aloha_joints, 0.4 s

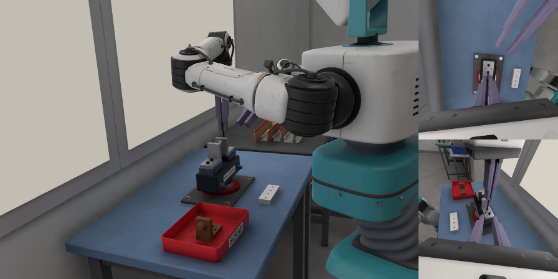R joints 67 44 -56 82 -63 74 -59, 531 -99 1050, 0 82 -58, 100 -1 0, 24. L joints 99 6 -85 65 -84 98 7, 524 7 1057, 0 -1 -100, -79 -61 0, 4. Torso joints 392. Base. Camera -344 812 1355, 73 -63 -27, -66 -75 -6
[1.726, 0.108, -1.484, 1.135, -1.471, 1.719, 0.130, 0.03, 1.167, 0.769, -0.986, 1.439, -1.095, 1.293, -1.033, 0.18, 0.392, 0.000, 0.000, 0.000]

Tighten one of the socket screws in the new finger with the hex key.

[1.713, 0.094, -1.465, 1.099, -1.490, 1.738, -0.845, 0.00, 1.167, 0.768, -0.986, 1.438, -1.095, 1.294, -1.033, 0.18, 0.392, 0.000, 0.000, 0.000]
